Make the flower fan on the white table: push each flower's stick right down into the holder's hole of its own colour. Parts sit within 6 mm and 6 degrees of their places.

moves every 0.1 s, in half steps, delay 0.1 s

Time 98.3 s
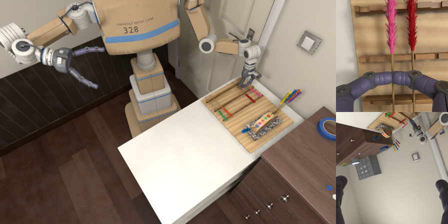C557 R422643396593538503510467594126t500426646i500574647e332649430 L600752459513597482415502447000t500507629i500494629e539708502

L475448407472524461500e491516530
L472456397468528456500
L470458391465530456500
L468462392466532458500
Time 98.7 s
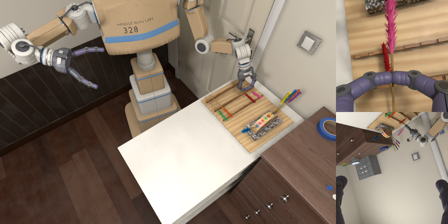C557 R422643395593537504510467594126t500426646i500574647e332648430 L595741439535585460410518460000t500507629i500494629e543711514

L466464392466532458500
L467466394465532456500
L471466398464530457500
L475464397464530455500
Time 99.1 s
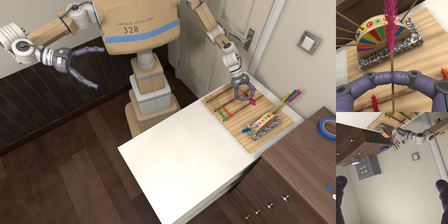C557 R422643396593537503510467594126t500426646i500574647e332648430 L589733416545561435411537473000t500507629i500494630e558703521

L477460396464530455500
L479460396466530453500
L483464401469526458500
L500476413477520467500
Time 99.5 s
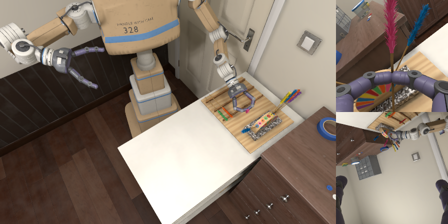C557 R422643395593537503510467594126t500426646i500574647e332648430 L583725393543530415421557480000t500506629i500494630e556702509

L519490431484512480500
L529504459493506491500
L529510482
L520508499
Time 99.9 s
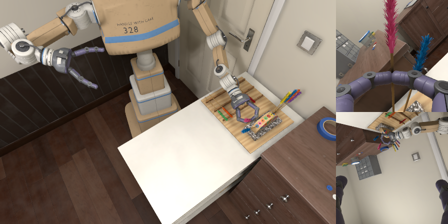C557 R422643395593537503510467594126t500426646i500574647e332648431 L586723380539516410427565480000t500506629i500494630e553699498

hold
hold
hold
L501498502
hold
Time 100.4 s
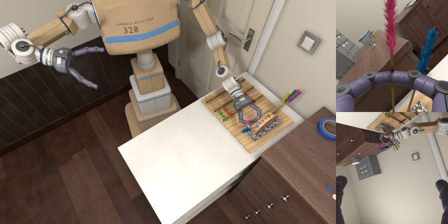C557 R422643395593537503510467594126t500426646i500574647e332648431 L588724380539516410427565480000t500506629i500494630e552699498

L504500505
L509506508497502500500
L512508508496502501500
L509506508
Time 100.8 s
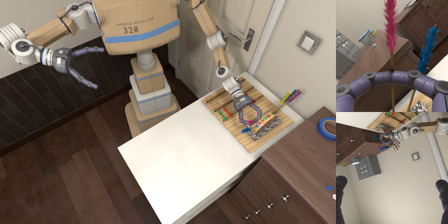C557 R422643395593537503510467594126t500426646i500574647e332648431 L589726380539516409427565480000t500506629i500494630e552699498

L505502506
L505502506
L505502506
L504502505
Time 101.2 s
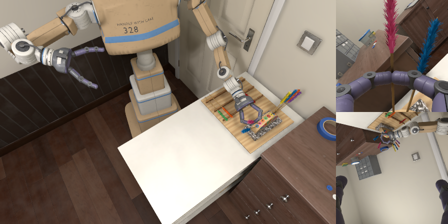C557 R422643395593537503510467594126t500426646i500574647e332648431 L590727381538515409426564479000t500506629i500494630e552699498

L504502505
L504502505
L505502506
L506504508
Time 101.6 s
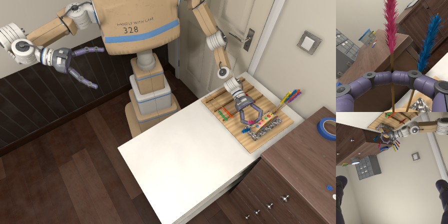C557 R422643395593537503510467594126t500426646i500574647e332648431 L590728381538515409426564479000t500506629i500494630e552699498

hold
hold
hold
L507506509t500490494i500516489
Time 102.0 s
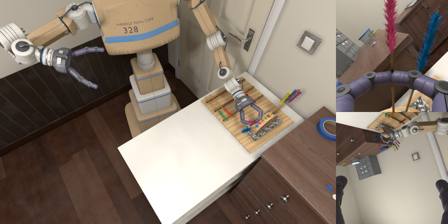C557 R422643395593537503510467594126t500426646i500574647e332648430 L591728381538515409426564479000t500506629i500494630e552699498

L513514513t500488492i500519486
L517518515t500488491i500520485
L517518515t500487491i500521484
L516518513
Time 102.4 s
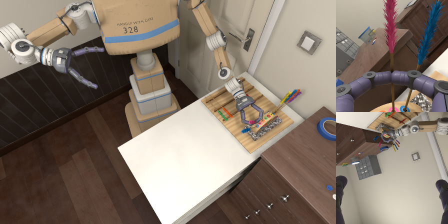C557 R422643395593537503510467594126t500426646i500574647e332648430 L593731383538515409426564479000t500506629i500494630e552699498

L514516512
L510510510
L509506508
hold
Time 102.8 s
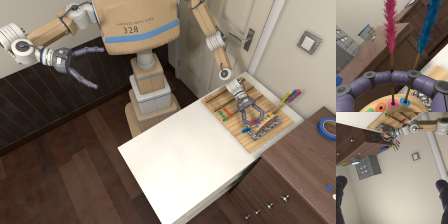C557 R422643395593537503510467594126t500426646i500574647e332648430 L595733384538515409426564479000t500506629i500494630e552699497

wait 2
Lt500490493i500517488
Lt500497498i500506497
Lt500501500i500499500
Lt500503500i500497500
Lt500506500i500494500
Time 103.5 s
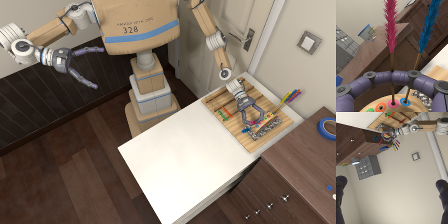C557 R422643395593537503510467594126t500426646i500574647e332649430 L595734384538515409426564479000t500508629i500494630e552699497

Lt500509501i500490501
L500496503500500500500t500507501i500492501
Li500495500
Lt500501500i500499500
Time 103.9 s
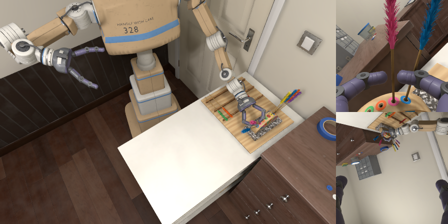C557 R422643395593537503510467594126t500426646i500574647e332648430 L595734384539515409426564480014t500515630i500485631e552699497

hold
L500496503
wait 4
L499496506
hold
hold
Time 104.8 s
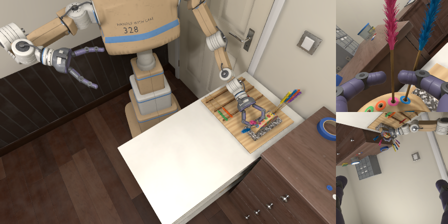C557 R422643395593537503510467594126t500426646i500574647e332648430 L595734385539515409426564480014t500516630i500485630e552699497

hold
L493494521
L485492540501498502500
L472494561507494509500e524520575
L458498569513488520500e521516578
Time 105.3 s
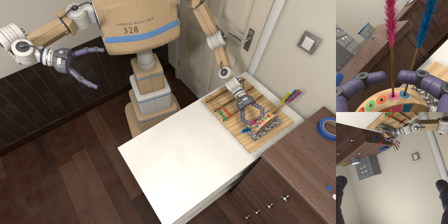C557 R422643395593537504510467594126t500426646i500574647e332649431 L593733390540517410426564479014t500516630i500485630e555702507

L449508568523480533500
L446516563531472542500
L446520558533470545500
L443522557536468548500
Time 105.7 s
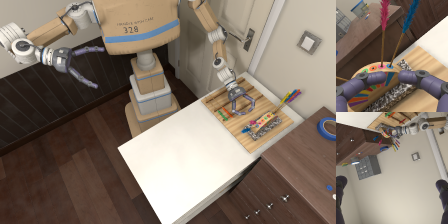C557 R422643396593537503510467594126t500426646i500574647e332649430 L583736403545542421416549477014t500516630i500485630e555705517

L445520559536468548500
L446520558536468548500
L449522558536468548500
L449524558536468548500
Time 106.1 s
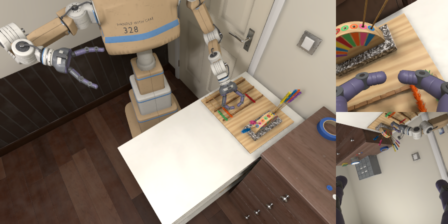C557 R422643396593537503510467594126t500426646i500574647e332649430 L572742416541573445409526467014t500516630i500485630e544710515

L446524558538470549500
L448524554537470547500
L453524550532474544500
L461524541526478536500
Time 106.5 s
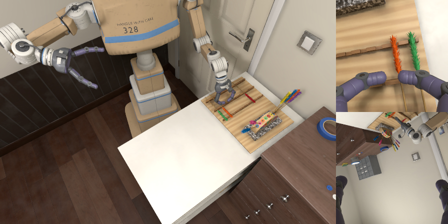C557 R422643395593537503510467594126t500426646i500574647e332648430 L562747428522594473412507452014t500516630i500485630e531712506

L474528528519484524500
L487528516511492511500
L497520505
L500508503
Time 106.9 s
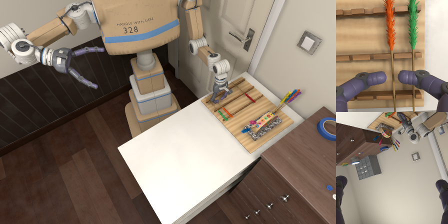C557 R422643395593537503510467594126t500426646i500574647e332649430 L557753433510598485417501445014t500516630i500485630e528712504

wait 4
L501498502
hold
hold
L501498502
hold
L502500503
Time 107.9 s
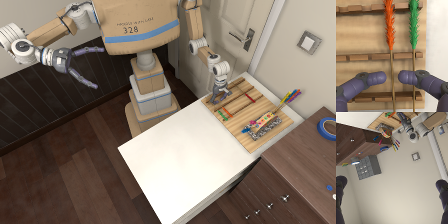C557 R422643395593537503510467594126t500426646i500574647e332649430 L557754433510598486417501445014t500516630i500485630e528712504

L502512503
L501526504
L501530504498498501500
L501524504
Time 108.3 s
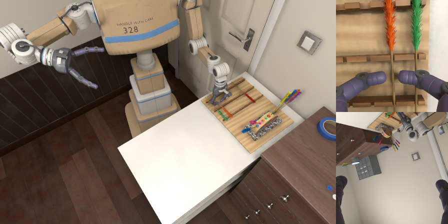C557 R422643395593537503510467594126t500426646i500574647e332649430 L557758433510598486417500445014t500516630i500485630e528713505

L501514502
L501508502
hold
hold
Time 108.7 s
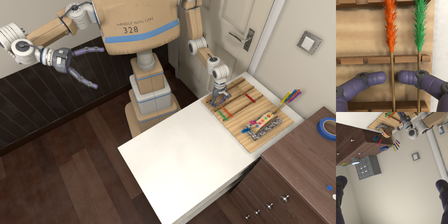C557 R422643396593537503510467594126t500426646i500574647e332648430 L557761433510598485417500444014t500516630i500485630e527713505

Lt500495500i500505500
hold
Lt500495500i500505500
Lt500496500i500505500
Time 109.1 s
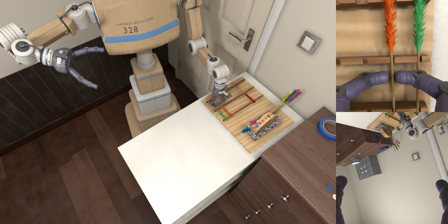C557 R422643395593537503510467594126t500426646i500574647e332649430 L557761433510598485417500444005t500511629i500489631e527713505

Lt500497501i500505500
Lt500497501i500505500
Lt500500499i500502498
Lt500497496i500508494
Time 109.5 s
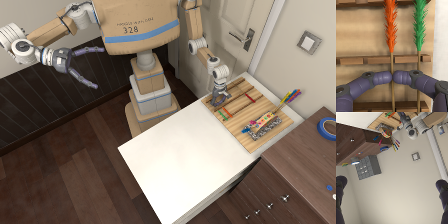C557 R422643395593537503510467594126t500426646i500574647e332649430 L557761433510598485417500444000t500509630i500492631e527713505

Lt500493494i500513490
Li500513491
Lt500494498i500509496
Lt500497500i500505499
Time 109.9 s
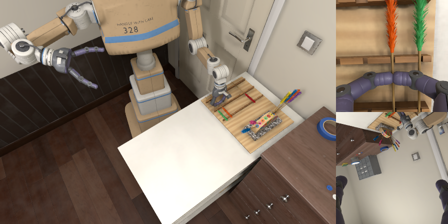C557 R422643395593537503510467594126t500426646i500574647e332649430 L557761433510598485417500444000t500508628i500495629e527713505

Lt500499501i500502500
Lt500499500
L501492502
L501474502
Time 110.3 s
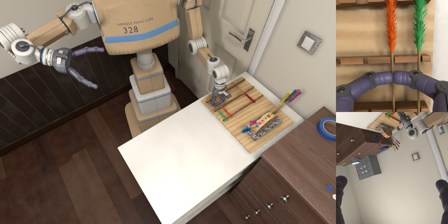C557 R422643395593537503510467594126t500426646i500574647e332649430 L557760433510598485417500444000t500508629i500494630e528713505

L505450496498502497500t500497498i500504498
L515430483487508487500i500505498
L526426469477512475500t500496498i500506497
L540432453466518463500
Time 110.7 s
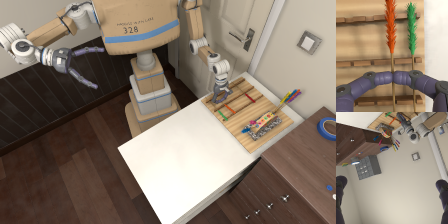C557 R422643395593537504510467594126t500426646i500574647e332649430 L560748429518596476415503448000t500508629i500494630e530712505

L551438442458522457500t500495497i500507496
L554440437453524453500i500508495
L555440434453524453500t500494496i500509495e586478541
L555440434453524453500t500493496i500510494e597464536
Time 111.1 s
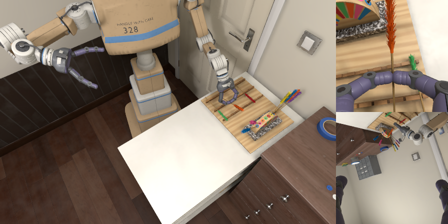C557 R422643396593537503510467594126t500426646i500574647e332649430 L571735415539574446411517459000t500508629i500494630e543710512

L555442434453524453500i500511494e584460523
L554444437453524453500t500492495i500512493
L556444435453524450500i500513492
L558444434454524452500t500491494
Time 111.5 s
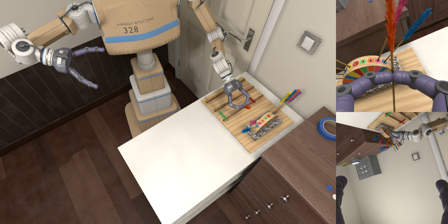C557 R422643395593537503510467594126t500426646i500574647e332649430 L580725402546544423412532465000t500508630i500495631e555704515

L559450436458522457500t500490494i500514491
L555470444468516469500t500490493i500515490
L547490453481508482500
L536506469
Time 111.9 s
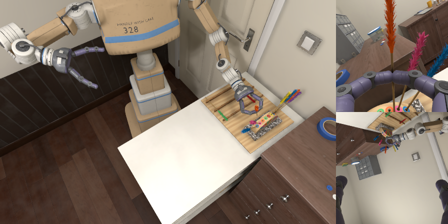C557 R422643395593538503510467594126t500426646i500574647e332649430 L592717387542509410418546466000t500507630i500494631e556700506

L523510484
L513506497i500514490
L505500503500500500500t500493495i500510494
Lt500495497i500507496
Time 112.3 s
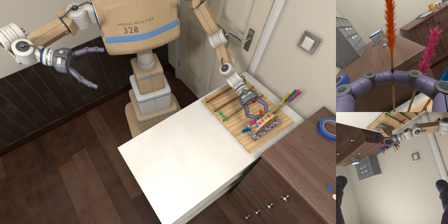C557 R422643396593537503510467594126t500426646i500574647e332649430 L595718385542508410418546466000t500507630i500494631e555699503

hold
L501498502
L504504505
L507508505
L505508506
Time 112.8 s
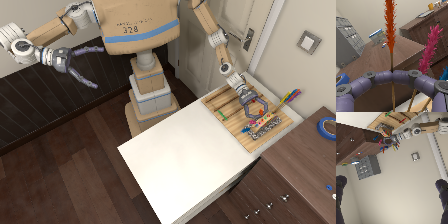C557 R422643395593537503510467594126t500426646i500574647e332649430 L596719385542508410418546466000t500508630i500494631e555699502

L504502505
L502502506
L504502505
L504504505
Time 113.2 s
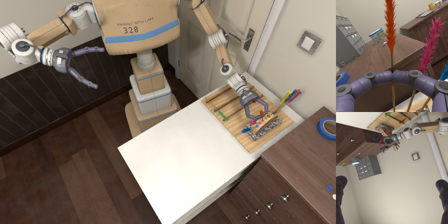C557 R422643395593537503510467594126t500426646i500574647e332649430 L597721385542508410418546466000t500508630i500494631e555700502

L504502505
L501502504
L502504506
L504506505t500495496
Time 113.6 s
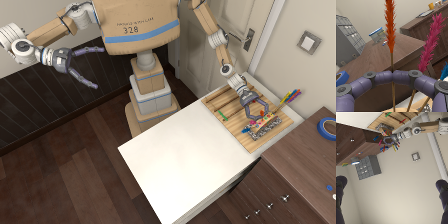C557 R422643396593537503510467594126t500426646i500574647e332649430 L597722386542508410418546466000t500508630i500494631e555700502

L504504505t500493495i500509494
Li500511493
Lt500491494i500513492
L501498504t500490493i500514491
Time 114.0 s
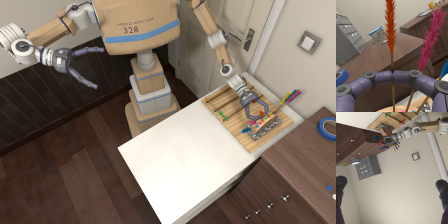C557 R422643395593537503510467594126t500426646i500574647e332649430 L597723386542508410418546466000t500507630i500494631e554700502

Li500515489
L504502505t500488491i500518487
L505508506t500486489i500520485
L509514508i500521484
L510520510t500485488i500522483
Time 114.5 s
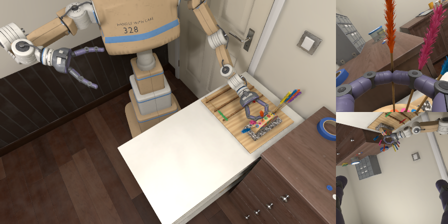C557 R422643395593537503510467594126t500426646i500574647e332649430 L598724387542508410418546466000t500507630i500494631e554700502

L510520510
L510518510
L509514508
L506510508
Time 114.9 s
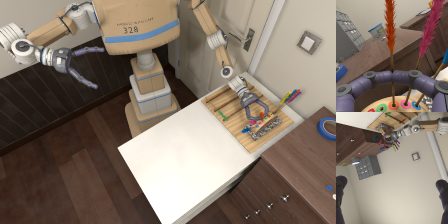C557 R422643395593537503510467594126t500426646i500574647e332649430 L600728388542508410418546466000t500507630i500494631e553700500

hold
L504504505500500500500
L504504505
hold
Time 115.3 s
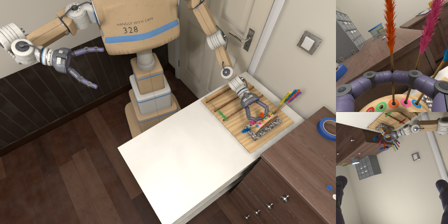C557 R422643396593537503510467594126t500426646i500574647e332649430 L600729388542508409418546466000t500507630i500494631e553700500

hold
Lt500491494i500514491
Lt500498499i500503499
Lt500502500i500498500
Lt500504500i500496500
Lt500508500i500491500
Lt500508500i500491500
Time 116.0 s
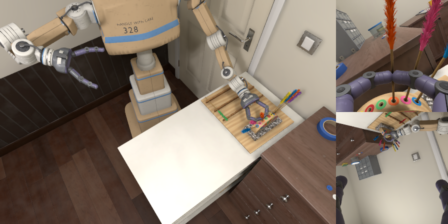C557 R422643395593537504510467594126t500426646i500574647e332649430 L601730388542508410418546466001t500510630i500492631e553700500

Lt500504500i500494500
hold
hold
hold
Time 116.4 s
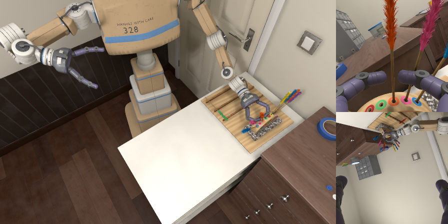C557 R422643396593537503510467594126t500426646i500574647e332649430 L600729388542508410418546466014t500515630i500485631e553700500

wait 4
L498496504
hold
hold
L501496504
hold
hold
L492496516
